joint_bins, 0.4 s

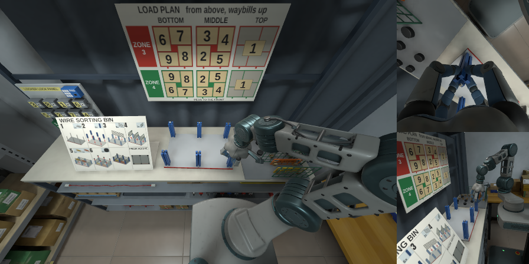R joints 67 -112 -12 134 13 49 -55, 358 3 981, 20 -2 -98, 1 100 -1, 20, tips 0 -19 157, 20 0 157, 0 19 157, -20 0 157. Torso joints 584. Base. Camera 17 165 1552, 65 2 -76, 2 -100 0

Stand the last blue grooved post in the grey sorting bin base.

128 128 128 128 128 128 128 51 128 112 133 150 130 137 128 148 136 108 130 136 128 128 128 128
